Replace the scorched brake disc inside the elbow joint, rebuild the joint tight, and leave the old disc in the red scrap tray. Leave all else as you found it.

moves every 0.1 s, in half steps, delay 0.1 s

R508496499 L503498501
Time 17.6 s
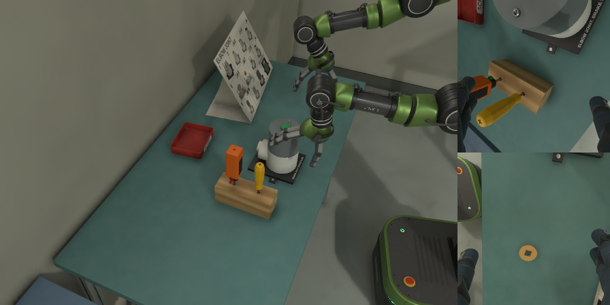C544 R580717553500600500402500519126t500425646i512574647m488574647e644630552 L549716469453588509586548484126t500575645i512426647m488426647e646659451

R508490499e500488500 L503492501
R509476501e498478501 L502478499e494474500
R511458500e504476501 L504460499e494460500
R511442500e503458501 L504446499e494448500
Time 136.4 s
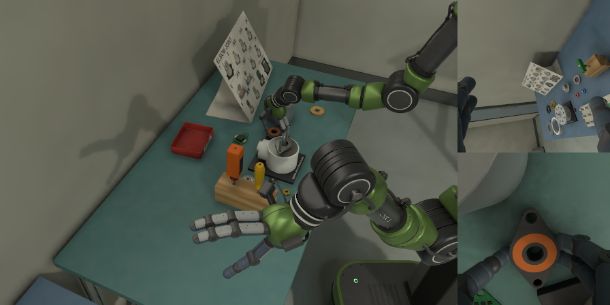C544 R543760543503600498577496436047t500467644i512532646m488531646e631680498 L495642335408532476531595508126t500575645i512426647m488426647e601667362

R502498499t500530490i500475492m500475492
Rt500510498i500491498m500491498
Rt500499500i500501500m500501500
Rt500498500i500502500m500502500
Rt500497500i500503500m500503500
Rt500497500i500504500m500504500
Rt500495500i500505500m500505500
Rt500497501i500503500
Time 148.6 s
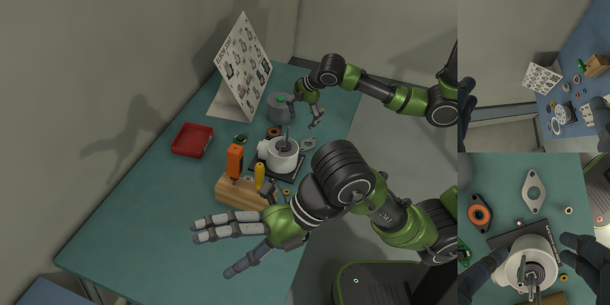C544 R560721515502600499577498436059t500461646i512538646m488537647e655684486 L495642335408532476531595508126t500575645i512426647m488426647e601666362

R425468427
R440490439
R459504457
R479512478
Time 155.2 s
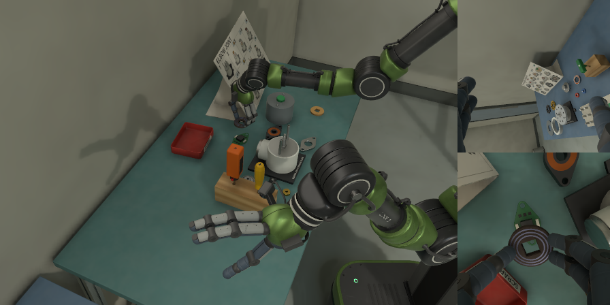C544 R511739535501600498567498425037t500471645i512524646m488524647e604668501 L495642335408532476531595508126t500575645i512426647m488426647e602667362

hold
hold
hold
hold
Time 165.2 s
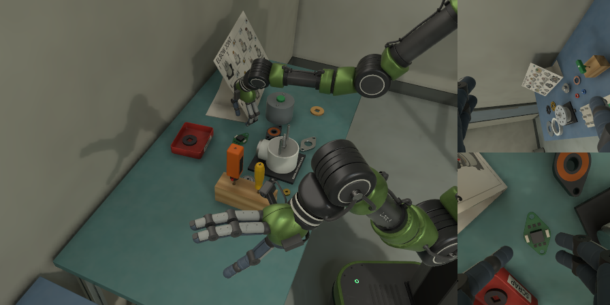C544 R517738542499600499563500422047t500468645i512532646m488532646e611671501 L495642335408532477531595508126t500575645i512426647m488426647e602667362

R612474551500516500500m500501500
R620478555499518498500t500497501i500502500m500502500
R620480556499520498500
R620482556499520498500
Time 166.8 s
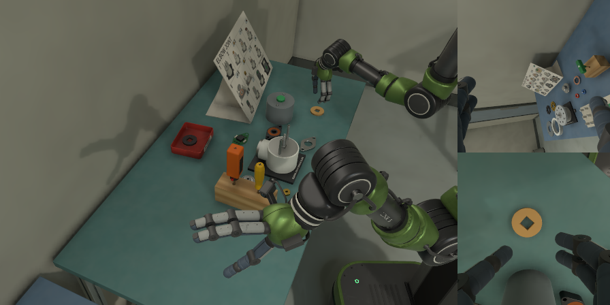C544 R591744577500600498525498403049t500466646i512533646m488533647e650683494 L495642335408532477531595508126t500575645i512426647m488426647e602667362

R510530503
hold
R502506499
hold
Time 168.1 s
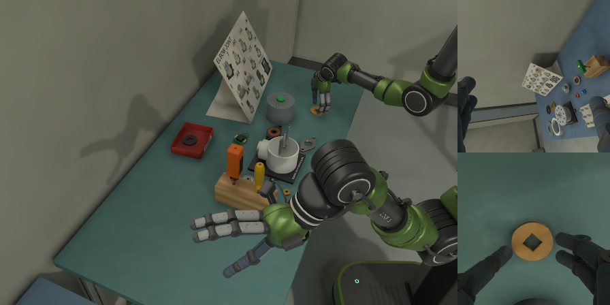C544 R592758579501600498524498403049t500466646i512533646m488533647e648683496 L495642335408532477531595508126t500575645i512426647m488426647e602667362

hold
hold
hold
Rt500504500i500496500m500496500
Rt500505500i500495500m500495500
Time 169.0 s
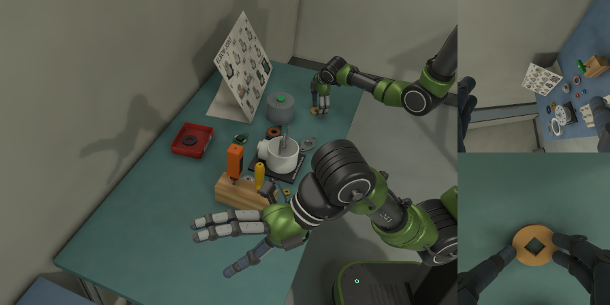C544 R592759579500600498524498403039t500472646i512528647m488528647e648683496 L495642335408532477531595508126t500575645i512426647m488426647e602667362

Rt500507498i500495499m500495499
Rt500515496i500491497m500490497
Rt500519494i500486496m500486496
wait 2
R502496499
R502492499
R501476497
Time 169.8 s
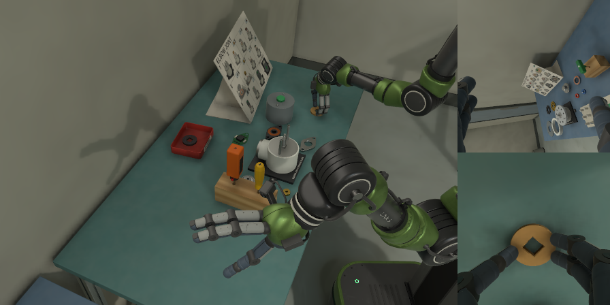C544 R592759579500600498524498403037t500473645i512527647m488527647e648683496 L495642335408532477531595508126t500575645i512426647m488426647e602667362

R497460491
R483442470500498500500
R470430445
R457422422500496500500
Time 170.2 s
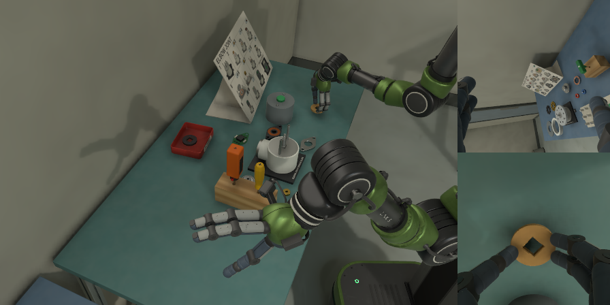C544 R590752576500600498524498403037t500473645i512527647m488527647e650683493 L495642335408532477531595508126t500575645i512426647m488426647e602667362

R450420408500494500500
R444424399500494500500
R441426396498494501500
R441430396498494501500
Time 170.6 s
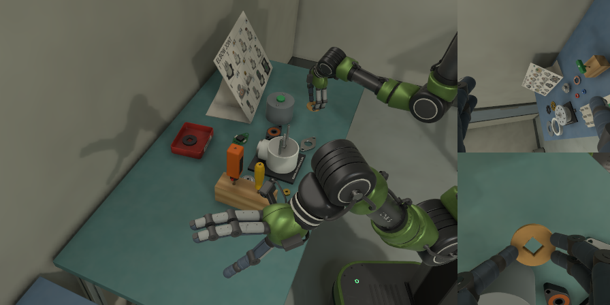C544 R581739560501600499527499404037t500473645i512527647m488527647e653684489 L495642335408532477531595508126t500575645i512426647m488426647e602667362

R440432394498492501500
R440436392498492501500
R437438391498492501500
R437440389497492499500
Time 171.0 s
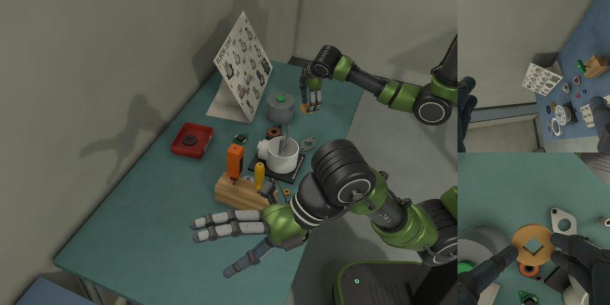C544 R570727542500600499532499405037t500473645i512527647m488527647e652684488 L495642335408532477531595508126t500575645i512426647m488426647e602667362

R437442389497492499500
R436448387498494501500
R435452385498494501500
R435462385500494500500
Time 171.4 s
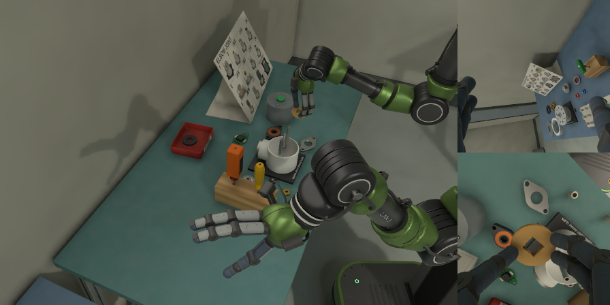C544 R559718523500600499535499406037t500473645i512527647m488527647e646683488 L495642335408532477531595508126t500575645i512426647m488426647e602667362

R437476391
R450500414498496501500
R465520438498496501500
R483528466
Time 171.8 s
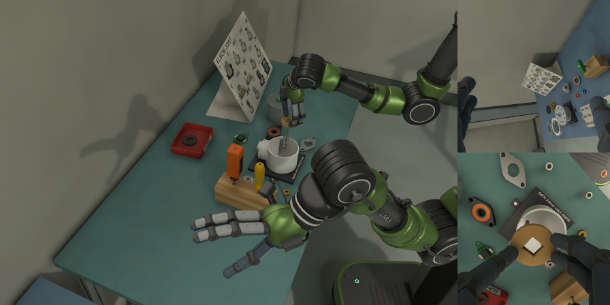C544 R549715505501600499538499408037t500473645i512527647m488527647e638682486 L495642335408532477531595508126t500575645i512426647m488426647e602667362

R495524485
hold
hold
hold
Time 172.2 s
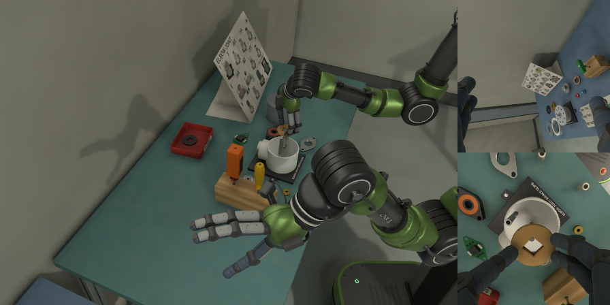C544 R547719502501600499539499408037t500473645i512527647m488527647e638682486 L495642335408532477531595508126t500575645i512426647m488426647e602667362

hold
R501510504
R502522506498500501500
R502538506
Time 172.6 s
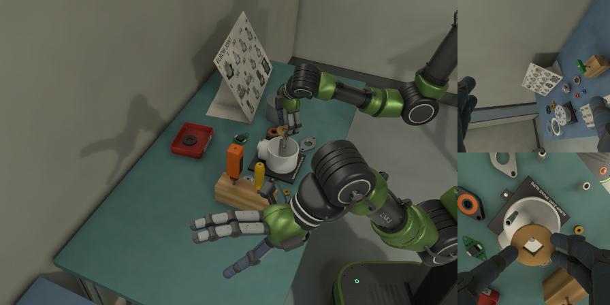C544 R547720503501600499539498408037t500473645i512527647m488527647e638682486 L495642335408532477531595508126t500575645i512426647m488426647e602667362

R503552503
R503560501
R502560499
R502548499
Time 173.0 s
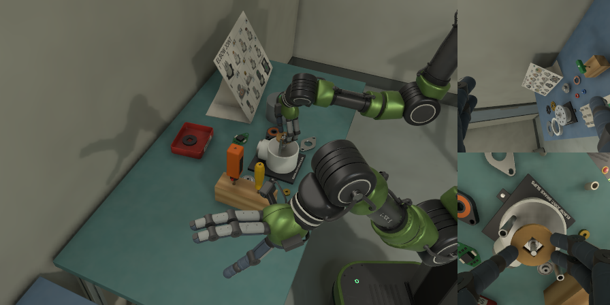C544 R547730503501600498539498408037t500473645i512527647m488527647e640683486 L495642335408532477531595508126t500575645i512426647m488426647e602667362

R502536499
R503526501
R503522501
R503514501
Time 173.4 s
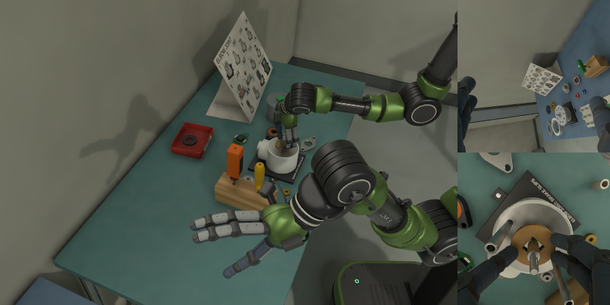C544 R547736503500600498539498408037t500473645i512527647m488527647e640683486 L495642335408532477531595508126t500575645i512426647m488426647e602667362

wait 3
Rt500512496i500491497m500491497
Rt500501499i500500499m500500499
Rt500493501i500506500m500506500
Rt500491501i500507500m500507500
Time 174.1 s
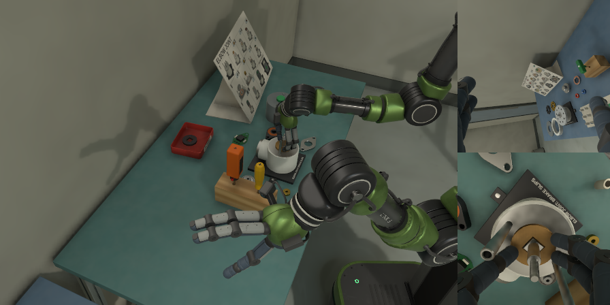C544 R547737503500600498539498408038t500473644i512528646m488528646e640683486 L495642335408532477531595508126t500575645i512426647m488426647e602667362

Rt500489501
Rt500491500i500503500
Rt500496500
R501496502t500501500
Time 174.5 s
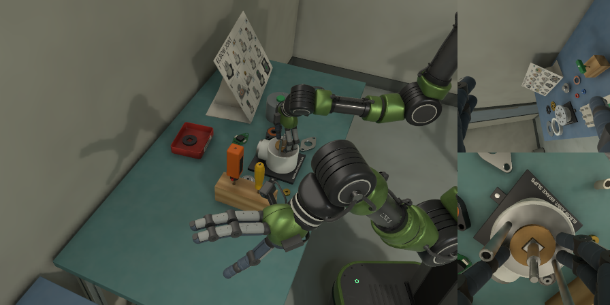C544 R547737503500600498539498408054t500462645i512534646m488534647e640683486 L495642335408532477531595508126t500575645i512426647m488426647e602667362

R502480499
R502462499
R502440499
R503426501t500501500
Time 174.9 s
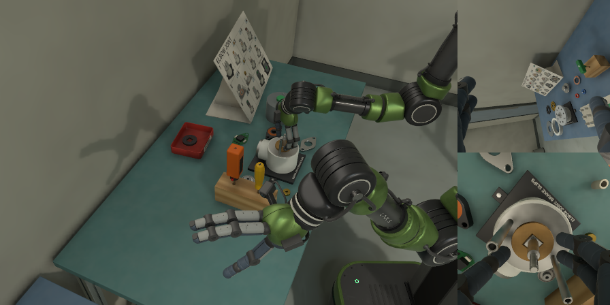C544 R547731503500600498539498408053t500464645i512534646m488534647e640683486 L495642335408532477531595508126t500575645i512426647m488426647e602667362

R503418501
R506420504
R525440523500494500500
R550468546499486498500
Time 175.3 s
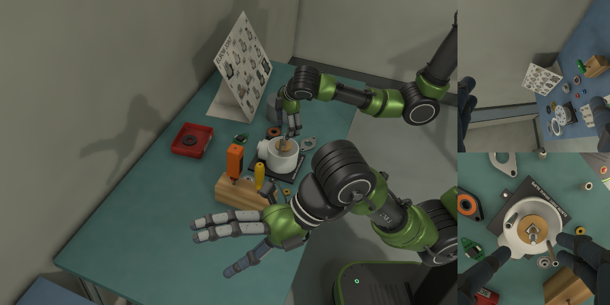C544 R548718504500600498540498408052t500465645i512534646m488534647e639682486 L495642335408532477531595508126t500575645i512426647m488426647e602667362

R572500565499476498500
R582524573500472500500
R584542574500468500500
R581554571500468500500
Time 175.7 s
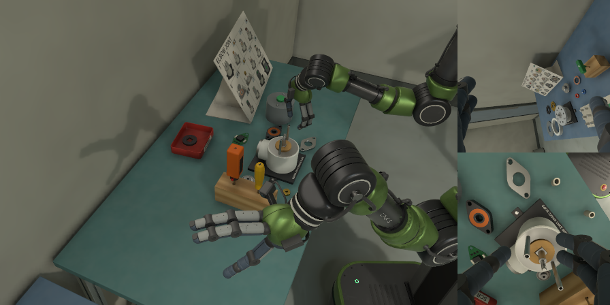C544 R561721515501600498553497415052t500465645i512534646m488534647e653684486 L495642335408532477531595508126t500575645i512426647m488426647e602667362

R574568565502466499500
R567578557503468501500
R555586546503470501500
R543590536501474502500
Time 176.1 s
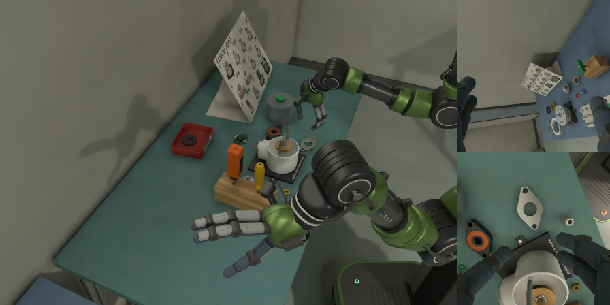C544 R572733525502600498569498427052t500465645i512534646m488534647e664684483 L495642335408532477531595508126t500575645i512426647m488426647e602666362

R528580524501478502500
R517568513501484502500
R508546505
R505530502
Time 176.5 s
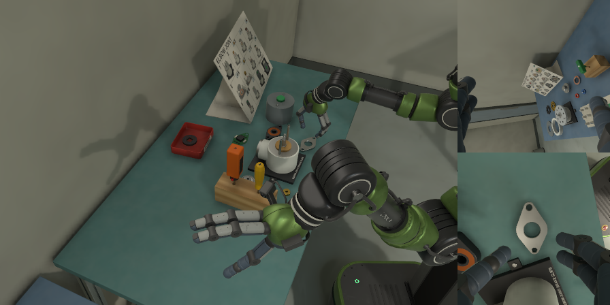C544 R576746529501600499576498435052t500465645i512534646m488534647e666683481 L495642335408532477531595508126t500575645i512426647m488426647e602666362

R503514501
R502506499500500500500
hold
hold
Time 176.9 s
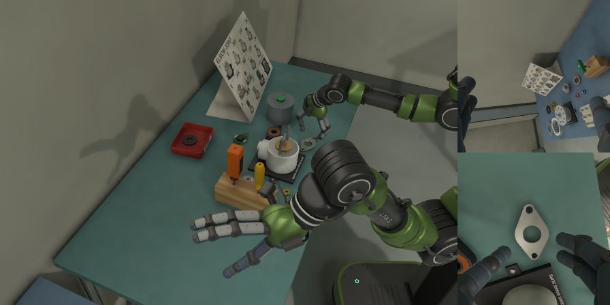C544 R576748529501600499576498436052t500465645i512534646m488534647e666683481 L495642335408532477531595508126t500575645i512426647m488426647e602666362

hold
R501514502t500503500i500498500m500498500
R501528502t500509498i500494499m500493499
R501542502t500504500i500497500m500497500
R501546502500498500500t500499500i500501500m500501500
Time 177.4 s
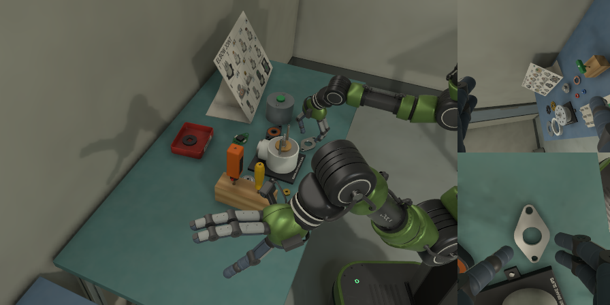C544 R576752529502600499576498436042t500471645i512530646m488530646e666683481 L495642335408532477531595508126t500575645i512426647m488426647e602667362

R501544502i500502501
R502536499m500502500
R502522499
hold
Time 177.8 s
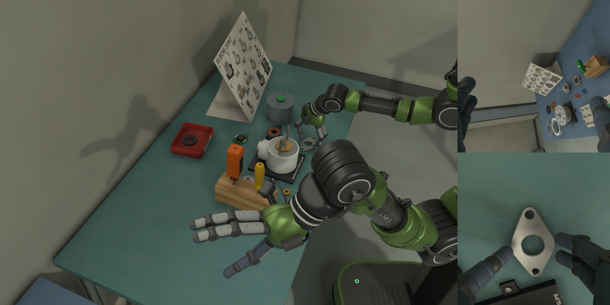C544 R575759529502600499577498436048t500467645i512532647m488532646e664684482 L495642335408532477531595508126t500575645i512426647m488426647e602666362

hold
hold
Rt500504500i500495500m500496500
Rm500495500
Rt500504500i500495500
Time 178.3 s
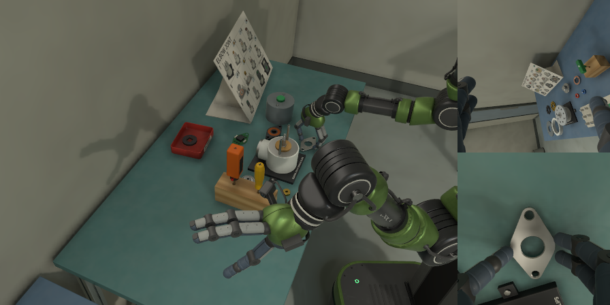C544 R575759529502600499577498436043t500469645i512529647m488530646e664684482 L495642335408532477531595508126t500575645i512426647m488426647e602667362

Rt500504500i500495500m500495500
Rt500504500i500495500m500495500
Rt500504500i500495500
Rt500504500i500500499m500501500
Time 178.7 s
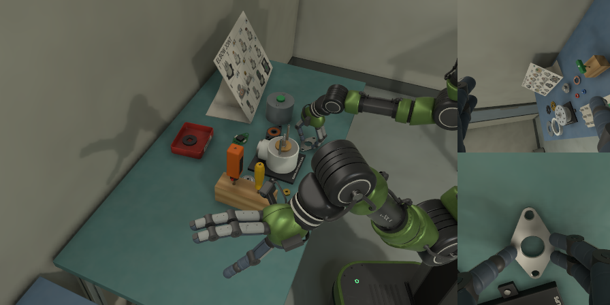C544 R576759529501600499577498436037t500472645i512526647m488526647e664684482 L495642335408532477531595508126t500575645i512426647m488426647e602666362

Ri500496498m500497499
Rt500510497i500491497m500492498
Rt500517494i500485496m500486496
Rt500518494i500484496m500485496
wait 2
R503498501
R503494501
R503480501
R500460500
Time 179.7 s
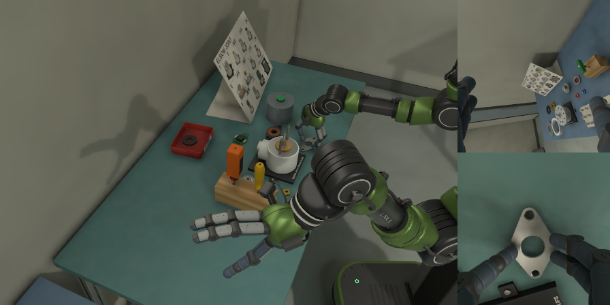C544 R576759529502600498577498436036t500473645i512526647m488526647e665684482 L495642335408532477531595508126t500575645i512426647m488426647e602667362

R497436499501496502500
R497418497500494500500
R493406492500490500500
R489400487500488500500
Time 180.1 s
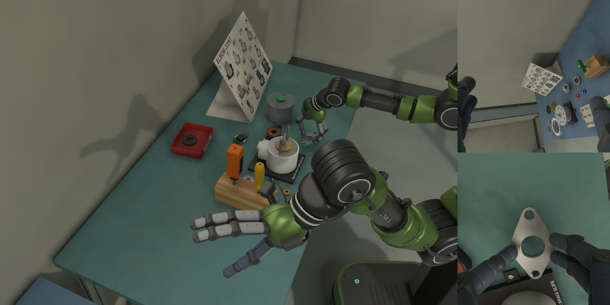C544 R575748528501600499578498438036t500473645i512526647m488526647e666683481 L495642335408532477531595508126t500575645i512426647m488426647e602667362

R483398483500488500500
R477400477500488500500
R468404471500488500500
R462410465500486500500
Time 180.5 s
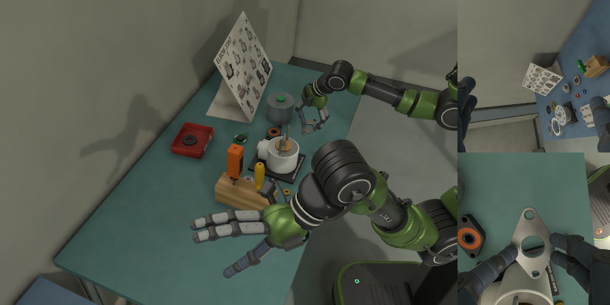C544 R572731525501600499583498444036t500473645i512526647m488526647e664684482 L495642335408532477531595508126t500575645i512426647m488426647e602667362

R455418457498486501500
R447426449497486499500
R441440443497488499500
R435454438500488500500
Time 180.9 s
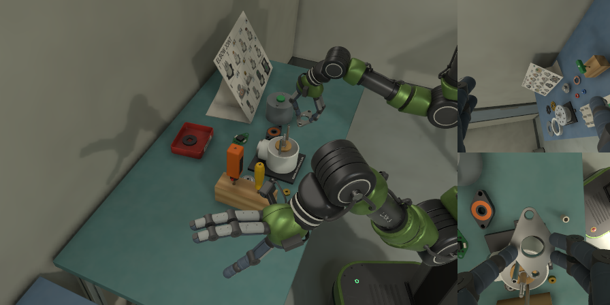C544 R563717518502600499587498451036t500473645i512526647m488526647e656684486 L495642335408532477531595508126t500575645i512426647m488426647e602667362

R432472435500488500500
R432490435500488500500
R444512446498490501500
R460530461
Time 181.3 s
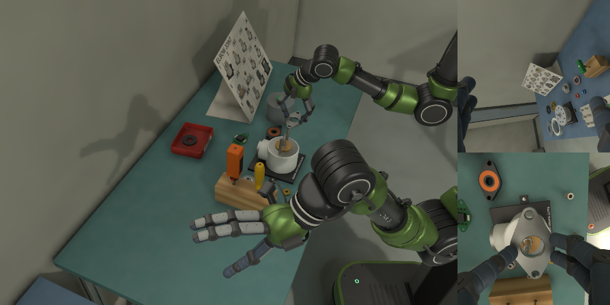C544 R551713507502600500590498457036t500473645i512526647m488526647e647684487 L495642335408532477531595508126t500575645i512426647m488426647e602667362

R480532480498496501500
R493524492
hold
R502504499
